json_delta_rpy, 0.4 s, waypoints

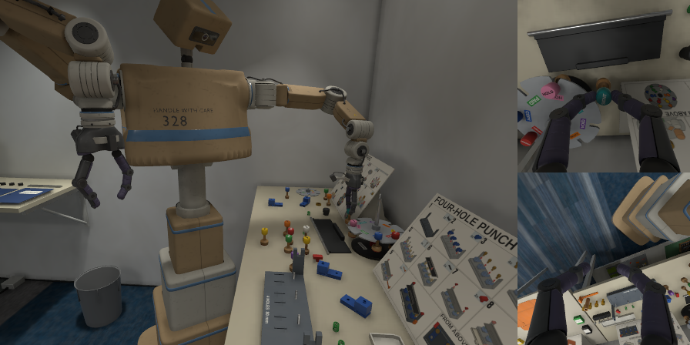R 345 -249 1089, 1 0 -100, -57 82 0, 40, tips 0 -29 146, 0 28 147. L 251 550 889, 0 0 -100, -86 50 0, 18, tips 0 18 146, 0 -17 146. Base. Camera 973 -206 1291, -87 43 -26, 44 90 1

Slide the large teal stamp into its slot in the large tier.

{"right": {"position": {"x": 0.3, "y": -0.1, "z": -0.1}, "rotation": {"roll": 0.1, "pitch": 0.0, "yaw": 0.0}, "index": {"index_x": 0.0, "index_y": 0.4, "index_z": 0.2}}, "left": {"position": {"x": 36.1, "y": 2.6, "z": -8.8}, "rotation": {"roll": 0.6, "pitch": -0.3, "yaw": 0.0}, "grip": 0.03, "thumb": {"thumb_x": 0.0, "thumb_y": -12.2, "thumb_z": -4.4}, "index": {"index_x": 0.0, "index_y": 17.4, "index_z": -7.3}}}
